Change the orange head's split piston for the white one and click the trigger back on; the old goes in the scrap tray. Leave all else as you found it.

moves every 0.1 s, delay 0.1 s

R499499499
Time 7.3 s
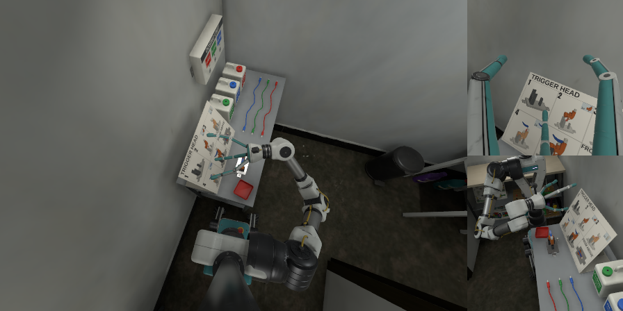C568 R482665318401507491493527596175t500404700i583548700m417548700e604714275

R499499499497500499500t500506500i495497500m505497500
R499500499493500498500t500512500i490494500m510494500
R500501500485501496500t500512500i490494500m510494500
R502503501478502493500t500511500i491495500m509495500
R504504502470503490500t500511500i490495500m510495500
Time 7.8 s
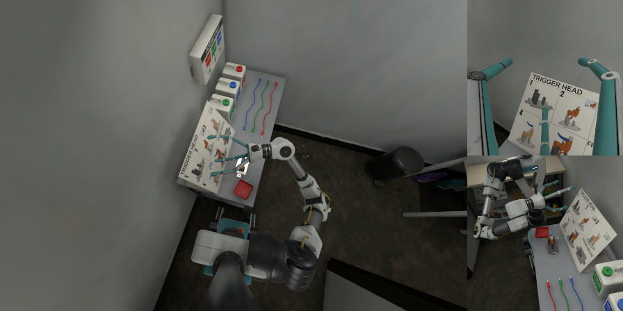C568 R483666318401509490495541591151t500419700i571541700m429541700e606712276

R506505503463505487500t500511500i491495500m509495500
R507507503457507485500t500511500i491495500m509495500
R507507504455510483500t500511500i491494500m509494500
R508508504454513482500t500511500i491494500m509494500
R508508504454515482500t500511500i490494500m510494500
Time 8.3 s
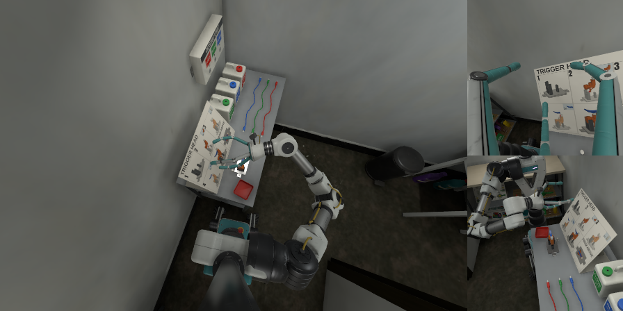C568 R486670320404525491517584552114t500437700i556532700m444532700e615698279

R508509504454518482500t500511500i490495500m510495500
R508510504454521482500t500511500i490495500m510495500
R509510504454524482500t500512500i490494500m510494500e519455503
R509510503453526482500t500512500i490494500m510494500e517455503
R509511503453529482500t500512500i490494500m510494500
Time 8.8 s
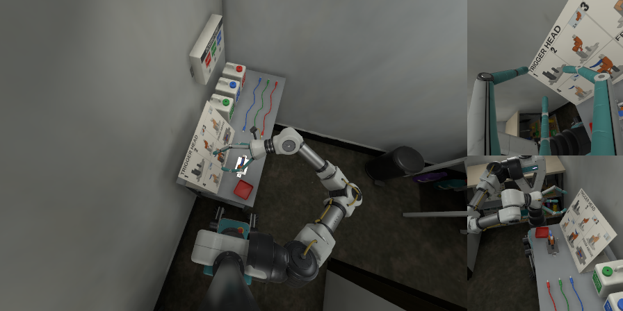C568 R490676322411545495545587481077t500457700i540523700m460523700e623680282

R509512504453531482500t500512500i489494500m511494500
R509512504453534483500t500512500i489494500m511494500
R509512504454537483500t500513500i489494500m511494500
R510513504454539483500t500511500i489493500m511494500
R510513505455541482500t500506500i495497500m505497500
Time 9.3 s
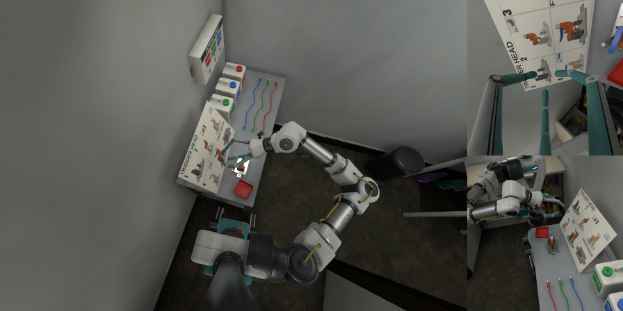C568 R496682324423564499533538414038t500477700i523513700m477513700e625663285

R510514505455543482500t500503500i495497500m505497500
R509514505456545481500t500505498i494497498m505497498
R509515505457547480500t500512496i485491495m515491495e488462514
R510516506459549479500t500502499i497498499m503498499e485462515
R510517506461551478500t500495502i504502502m497502502e483464515
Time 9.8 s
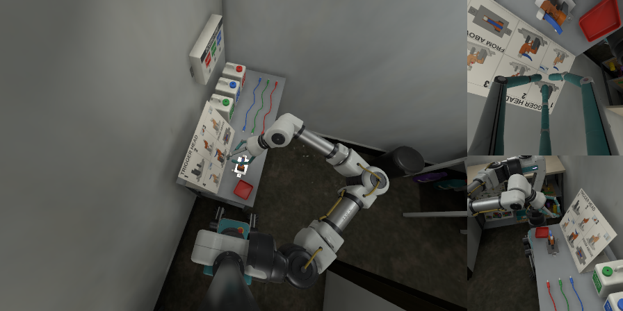C568 R501690327443582496472476407011t500488697i510506697m490506697e621647290

R510517506462552477500m493504503e479467517
R510518507465553476500
R510519507467553474500
R511519507469553472500
R511519507472553470500
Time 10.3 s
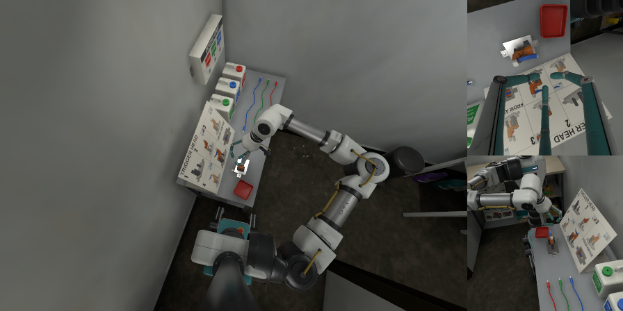C568 R508699329468593484411464473026t500480700i517510700m483510699e610633298

R510518507477548471500
R508516506483540474500
R506512504488527481500
R504509502493514488500
R502505501497505493500
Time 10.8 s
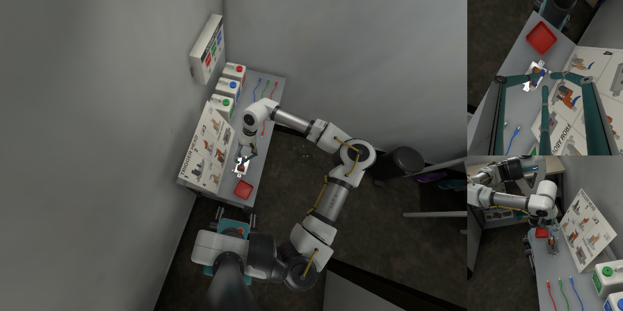C568 R514706330488595471404497529026t500480700i517510700m483510699e598627305

R501502499
R500500499500500499500
R499499499
hold
hold
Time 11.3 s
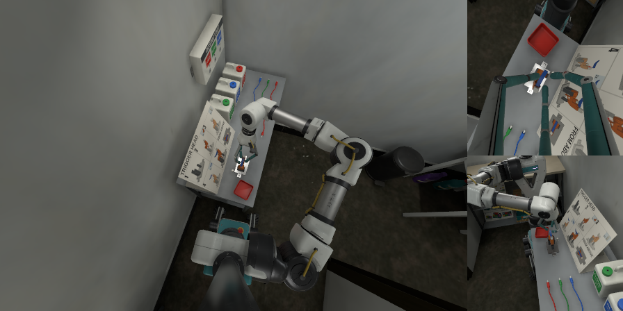C568 R514707330491595471405500530026t500480700i517510700m483510699e597627305

hold
hold
R498499499
R498498499
hold
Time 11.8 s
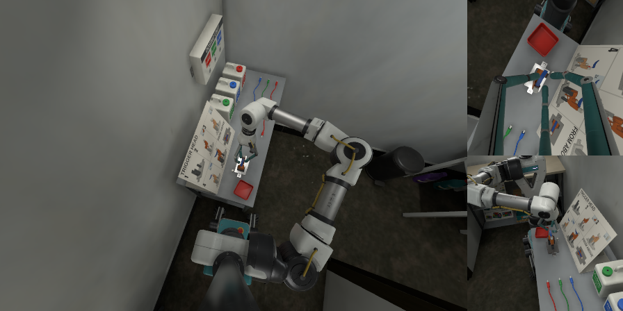C568 R514707330490595471404500530026t500480700i517510700m483510699e597627305

hold
hold
R498508499
R497518499
R497526499
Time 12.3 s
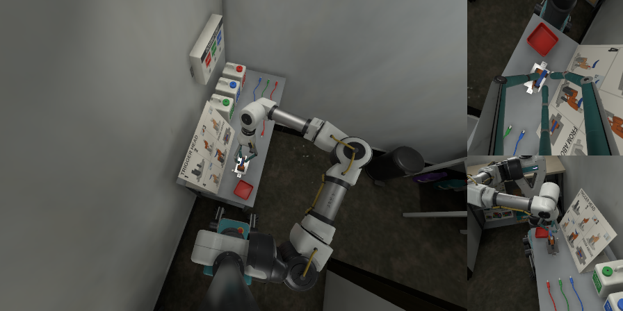C568 R514709330490595471404500530026t500480700i517510700m483510699e596628306

R498528499
R498525499
R499519499t500503500i497499500m502499500
R499512499t500505500i496498500m504497500
Rt500505500i496497500
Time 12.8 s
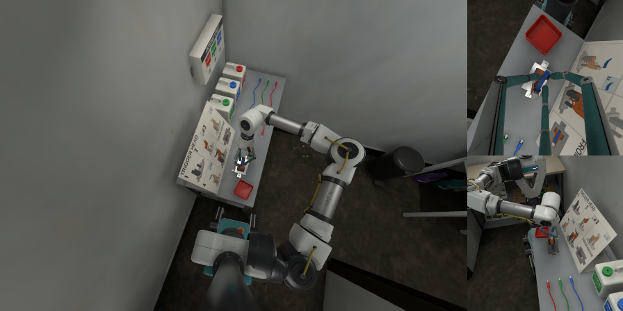C568 R513719330491595470404500530021t500483700i515509700m485509699e596633307

R499502499t500505500i496497500m504497500
Rt500500499i496497500m504498500
Rt500500499i495498500m504498500
Ri495498500m505498500
Rt500500501i495497500m505497500
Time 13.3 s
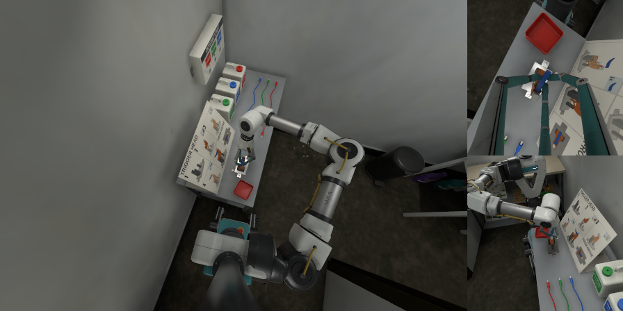C568 R513719330490595471404500530012t500484699i508505700m491506700e596634307

Ri495497500m500499500
Ri495496499
Rt500505498i495496497m506496497
Rt500509496i491494495m512493495
Rt500509497i490493495
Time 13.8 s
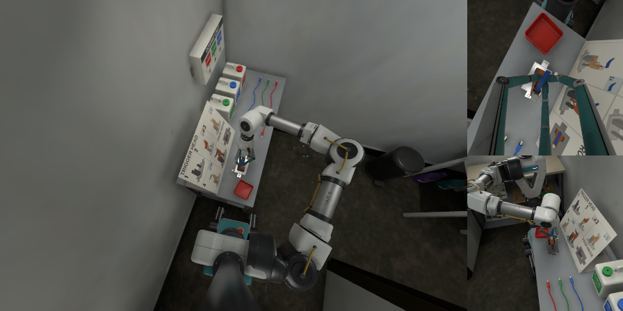C568 R513720330490595471404500530002t500488698i504501699m495502698e596634307

Rm510495496
Rt500503499m509496497
Rt500500502i498501501m502500501
Rt500496502
Rt500501500i495499499m504499499
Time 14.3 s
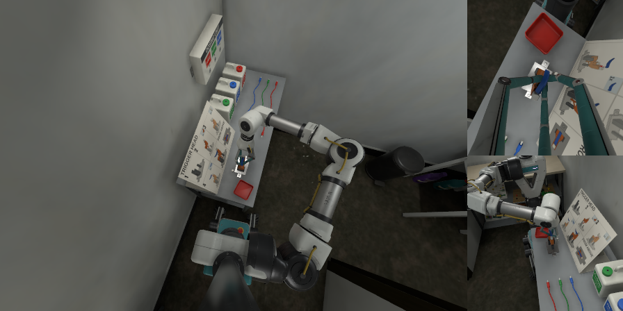C568 R514719330490595471404500530001t500489699i505501700m495502700e596634307

Rt500501500i498500500m502501500
Rt500504500i497500500m503500500
Rt500503501
Rt500504500i497500499
Rt500505500
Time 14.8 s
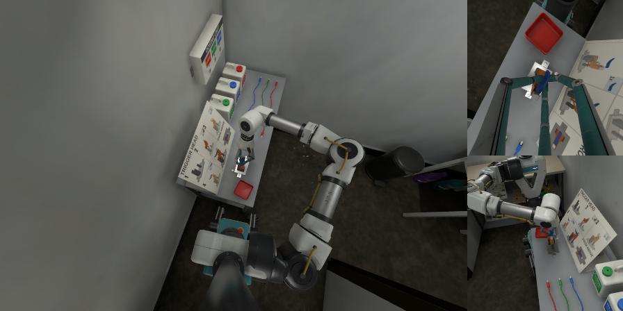C568 R514719330490595471404500530000t500492700i505502701m494503701e596634307

Rt500502499i495498498m504498498
Rt500506498i490495496m509495496
Rt500508496i486492494m513492494
Rt500509496i487493494m513493494
Rt500508497
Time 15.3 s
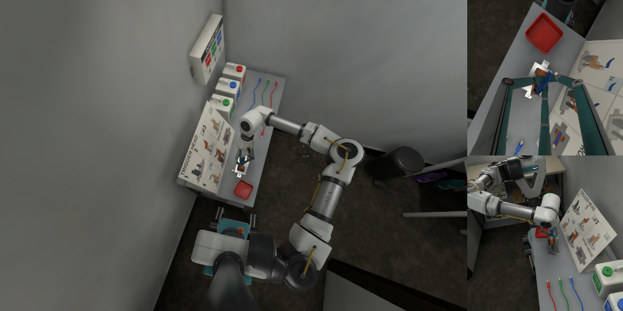C568 R513719330490595471404500530000t500494699i504502700m495502700e596634307

hold
hold
hold
hold
hold
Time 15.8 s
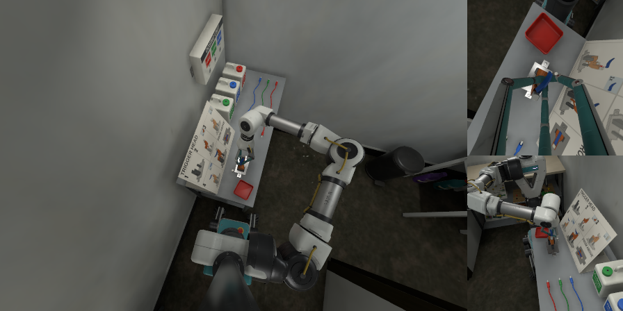C568 R513719330490595471404500530000t500494699i504502700m495502700e596634307

hold
hold
hold
R497498499502498496500
R496498499504495493500
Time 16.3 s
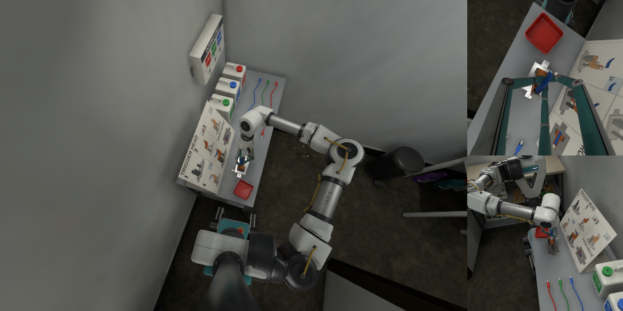C568 R513719330491595471404500529000t500494699i504502700m495502700e595633308

R495497498507492488500
R494497498509490485500
R494497497510489482500e461470508
R494497497511489481500e459472507
R495497498511489482500e459475506
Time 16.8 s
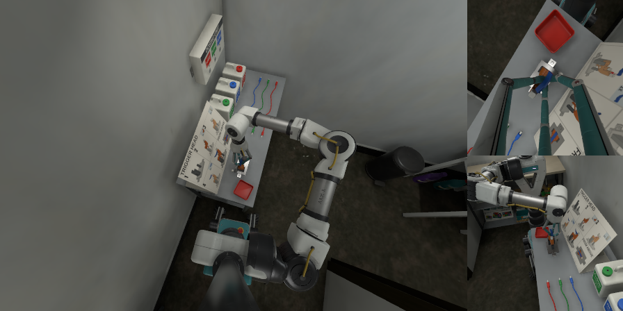C568 R513719330515597483403518517000t500494699i504502700m495502700e582623311

R495496497510490484500e463479504
R496495496508491487500
R497492495506494490500
R497489494
R498488493
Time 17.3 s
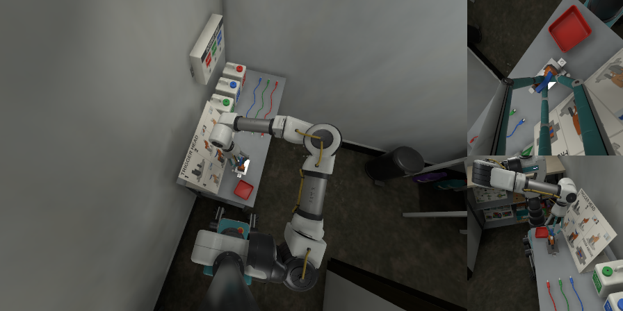C568 R514716330534594497406534509000t500494699i504502700m495502700e570615312

R498490495500499499500
R498492497
R498495498
hold
hold
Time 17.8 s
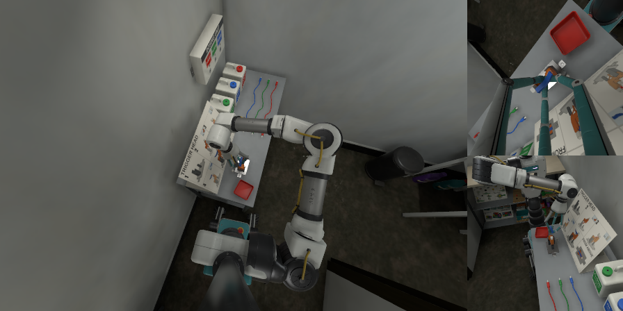C568 R513714329534594497406534508000t500494699i504502700m495502700e569614311

hold
R503498498
R507497497
R516497496500500501500
R522498496
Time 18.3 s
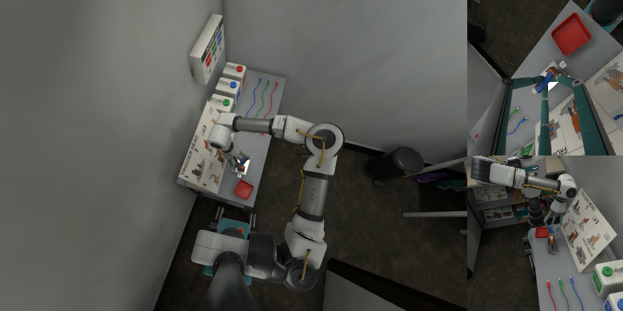C568 R516713328534594497406534508000t500494699i504502700m495502700e572613310

R528499496499500501500
R531500496499500502500
R532503496499499502500
R532507497498499502500
R529515500497499503500
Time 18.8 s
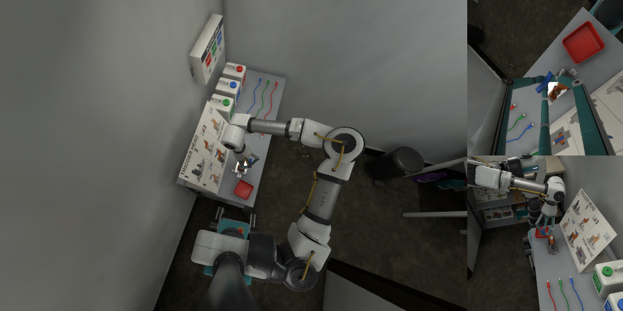C568 R528714327531595496405531507000t500494699i504502700m495502700e585614306

R525523503496499504500
R518530505496498504500
R511534507496497505500
R505536508495497505500
R502537509495498505500
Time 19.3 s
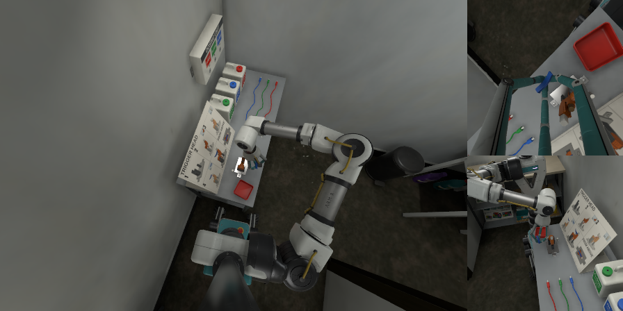C568 R535727329525596491403525502000t500494699i504502700m495502700e594623306

R501536508496498504500
R501533507496498504500e503525505
R501526506495499506500e506522502
R501518504493500508500
R502511503491500510500
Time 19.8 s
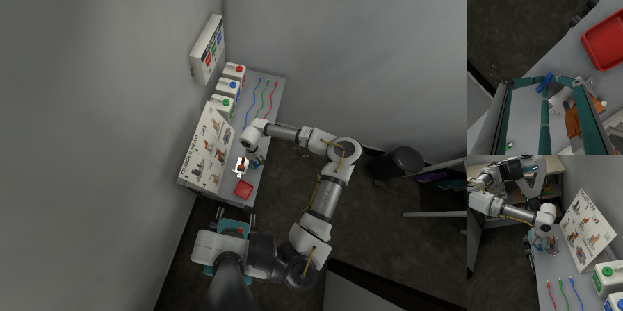C568 R536740332518597483402518499000t500494699i504502700m495502700e596634308

R503507503489500512500
R503505502488501513500
R503504502488501513500
R502503502489501511500
R501502502491501509500
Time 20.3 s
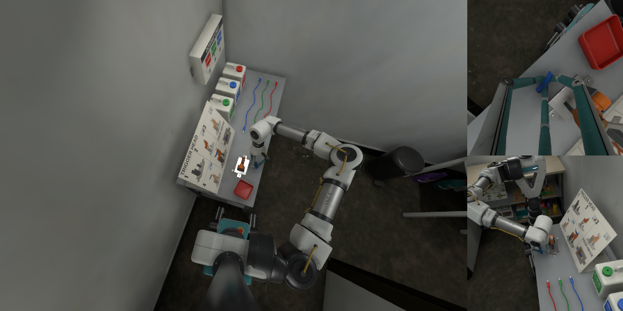C568 R536742332501594467400500498000t500494699i504501700m496502699e602643305

R500502500
R500502499498500503500
hold
hold
hold
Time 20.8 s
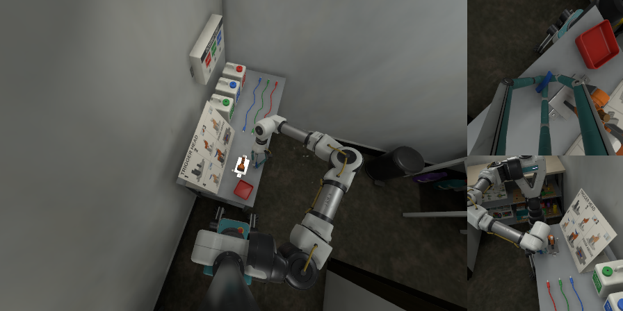C568 R536742332495593463400494498000t500494699i504501700m496501699e604646305

R500500497504501503500
R501499496509502507500
R502498495514502510500
R502498494517503512500
R502498494517503513500
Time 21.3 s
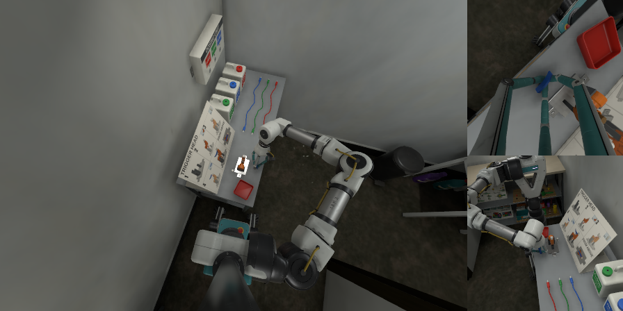C568 R536742332485596475401485499000t500494699i504501700m496502699e613645297

R501498495515502512500
R500498496510501508500
Rm512494495
R498497499t500499499i497499497m503499498
R498496500t500482500i515509499m485509500
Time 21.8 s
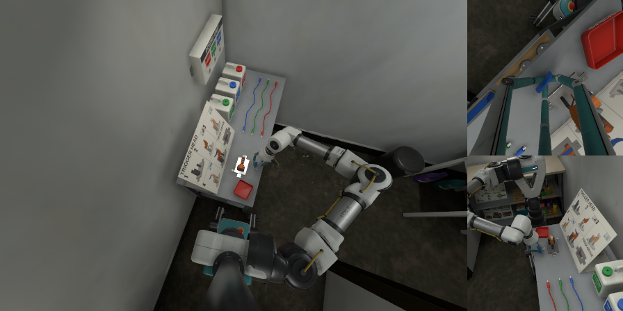C568 R536742332474596489403474498000t500493699i504502700m495502700e622647288

R499496499t500471501i526516500m474516500
R499496499500500499500t500474501i526516501m474515501
R499498499501501495500t500482501i515509500m485509500
R497500499502501490500t500487501
R496501498504501487500t500490501
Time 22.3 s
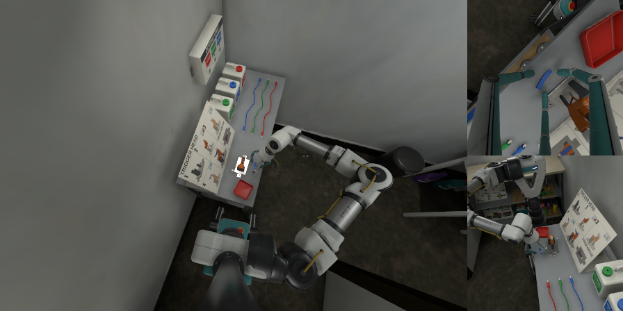C568 R536741332479597490402478499061t500464699i532518700m468519700e620644290

R495501498505500486500t500492500
R496502497506501487500t500495500
R496501498506500489500t500499500
R497500498t500504500
R499499499502500496500t500505500
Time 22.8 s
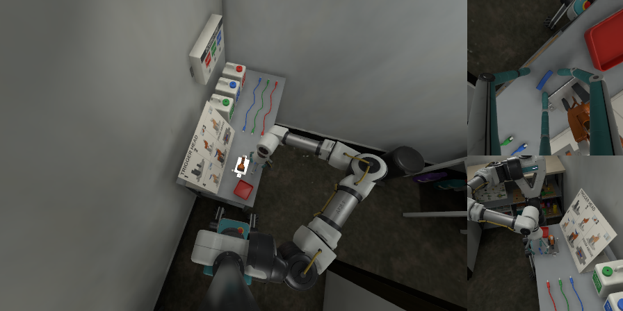C568 R536742332495600498400495498065t500458700i532519700m467519700e614638296

R499499499t500505500
hold
R499499499
hold
R499492499e501495498
